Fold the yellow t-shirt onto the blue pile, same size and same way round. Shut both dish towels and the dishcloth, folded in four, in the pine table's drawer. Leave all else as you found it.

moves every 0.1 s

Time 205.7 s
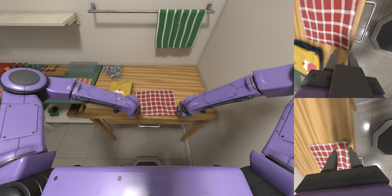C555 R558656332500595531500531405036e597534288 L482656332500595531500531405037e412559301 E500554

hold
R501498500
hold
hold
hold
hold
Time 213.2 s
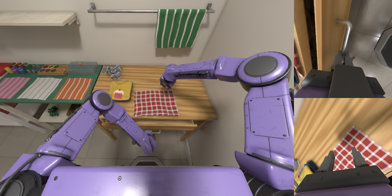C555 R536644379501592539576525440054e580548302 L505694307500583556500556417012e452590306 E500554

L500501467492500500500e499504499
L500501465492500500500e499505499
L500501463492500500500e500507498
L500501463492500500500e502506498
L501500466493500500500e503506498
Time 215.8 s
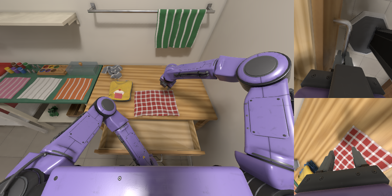C555 R536644379501592539576525440054e580548302 L504695262500598519500519402012e455598303 E500554

L502500483494500499500
L502500489
hold
hold
hold
hold
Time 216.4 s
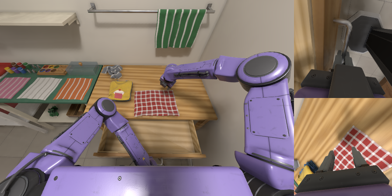C555 R536644379501592539576525440054e580548302 L504695258500599515500515401012e455599303 E500554

L502500500500500500516
hold
hold
hold
hold
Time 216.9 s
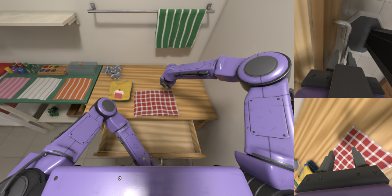C555 R536644379500592539576525440054e580548302 L505695258500599515500515401028e455599303 E500554

hold
R500498500 L500498501
R500491500e501492500 L500491500e499491500
R500482500e501482500 L500482500e499482500
R500472500e501473500 L500473500e499473500
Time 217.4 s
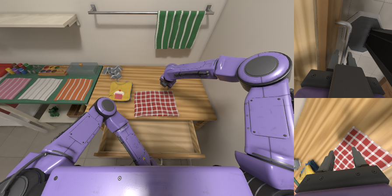C555 R536644379501592539576525440054e580549302 L505694258500599515500515401028e454600303 E500555

R500469499e501469499 L500469500e499470500
R500469499e501470500 L500470500e500470500
R500476500e500474500 L500475500e500475500
R500485500e500484500 Le500484500
Re499492500
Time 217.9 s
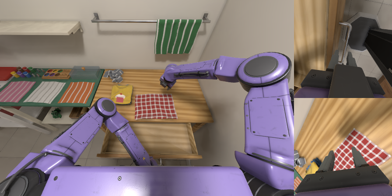C555 R536644379500592539576525440054e580548303 L505695258500599515500515401028e454600303 E500554

hold
hold
L500490499496500499500
R500500500500499500500 L500481499493499499504
R498501501500498500500 L501474507491497499500
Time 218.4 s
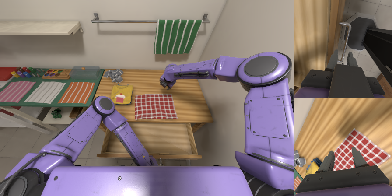C555 R536644379500592539576525440054e580548303 L505692258500599511500511401032e453598304 E500554

R496504502500497499500 L502474518492495500506
R494507503501496499500 L503477537495493500500e473477509
R492511503501495498500 L505481552498491499500e470477508
R491513504501494498500 L505484557501487498500e473479506
R491514504501493497500 L506485552503484498503e480483504
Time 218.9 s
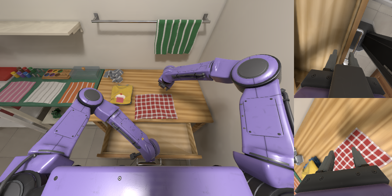C555 R534648380500592540581524446054e578550304 L506683274501600506513506401041e443588307 E500554

R493515504501493497500 L506486545504481498500
R494515504500492497500 L506487540505480498500
R495515504500493497500 L506488538505479497500
R495515504500492497500 L506488536505479497504e495491501
R494515504501492497500 L506489534505479497500e496492501
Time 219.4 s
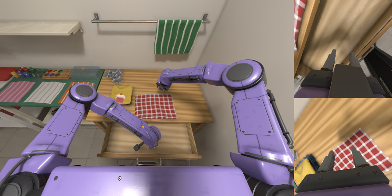C555 R531654382500592540587520455054e575556306 L509678291502599512540511409045e439583308 E500554

R494515504501492496500 L506490533505480498500e497494501
R494515505501492496500 L506491532505480498500e500494501
R494514504501492496500 L507493532505480498503e502497500
R494513505501492497500 L507494532504480497500
R493512504501492497500 L507495532503480496500
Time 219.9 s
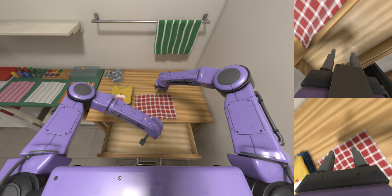C555 R529660384500591541592516465054e572561308 L511675304500598519565514425048e439582308 E500554

R493513504501492496500 L506496531503480496500
R492512504501492496500 L506496531502479495500
R492512504501491496500 L506497530502479495500e500502500
R492511505501491496500 L506497530501479495503e500503500
R491511504501491496500 L506497530501480496500e502503500
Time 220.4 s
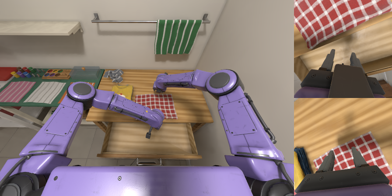C555 R526665386500591542597511477054e569566309 L514674316501598522584511447051e439581308 E500554

R491510504502491496500 L507497530501480496500e504502500
R490510504502491496500 L507497529502480495500e505502500
R491510504502491496500 L507498528502480495500e506503500
R490510504501492496500 L507498528502479495500e504504499
R490510504501492496500 L507498528501479495503
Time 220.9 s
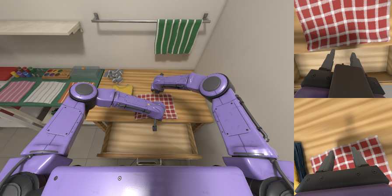C555 R522669387500590543599505489054e565571309 L517672328501597523596506474051e441582308 E500555

R490509504501492496500 L507498527501479495500
R490509504502491496500 L506499526501480495500
R492507503502492496500 L505500521501484496500
R494505502501494497500 L504500516501488497500
R496503501 L503500509501493498500
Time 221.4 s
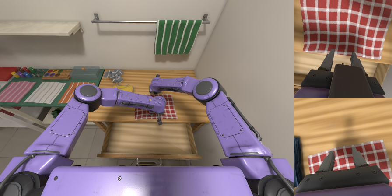C555 R518673389500589545600500500054e561576309 L519673337500597524600500498054e444584308 E500554

L501499505501496499500
hold
hold
hold
R500506500 L501507500
R500513500 L502514500e503513498
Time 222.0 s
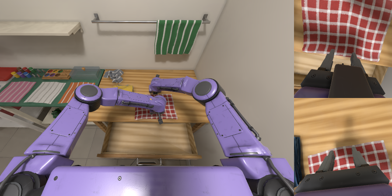C555 R518673389500589545600500500054e560577309 L519673338500597525600500500054e445584308 E500554

R501522500 L503523499e506517497
R501525501 L503527500e507520496
R500525500 L502526500
R500521500 L501523500
R500517499 L500517499
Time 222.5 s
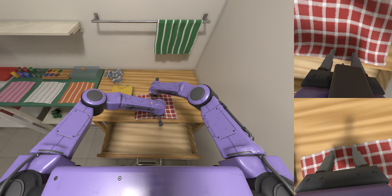C555 R518682389500590545600500500054e557584308 L520682338500597525600500500054e447590307 E500554

R500513499 L500513499
R500509500 L500508500
L500505500
hold
hold
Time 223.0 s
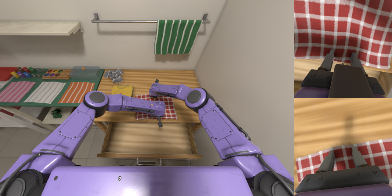C555 R518685389500589545600500500054e556588307 L520686338500597525600500500054e449592306 E500554

L500501500
hold
R500501500
hold
R500501500500500500492 L500501500500500500493
hold
R500502500500500500490 L500501500500500500492
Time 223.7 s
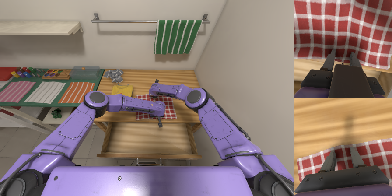C555 R518685389500589545600500500043e556588307 L520686338500597525600500500039e449592306 E500554

R500502500500500500492 L500502500
hold
hold
R500502500500500500492 L500502500500500500492
hold
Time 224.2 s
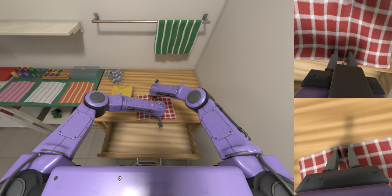C555 R518685389500589545600500500031e556588308 L520686338500597525600500500032e449592306 E500554

hold
hold
R500502501500500500492 L500502500499500500492
hold
R500502501500500500492 L500502500499500500491
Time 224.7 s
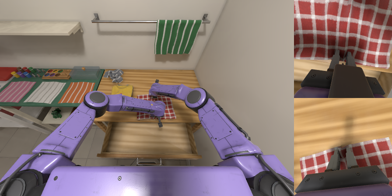C555 R518685389500589545600500500015e556588308 L520686338500597525600500500015e449592307 E500554

L500501500500500500500
R500502500500500500493 L500502500500500500494
hold
L500502500500500500497
hold
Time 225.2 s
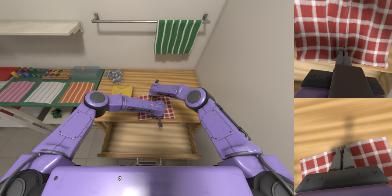C555 R518685389500589545600500500010e556587308 L520686338500597525600500500005e449592307 E500554

R500502501 L500502500500500500504
hold
hold
R500501501 L500500501
hold
